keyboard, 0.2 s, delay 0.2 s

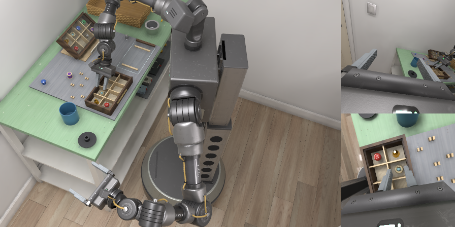R -293 1318 1058, -19 89 -41, -91 0 41, 33. L -259 1116 473, -83 7 55, 54 -7 84, 110. Base. Camera 1401, 4 83 56, 100 -4 0

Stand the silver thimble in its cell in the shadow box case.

R> d11 r2 w41 e8 l1
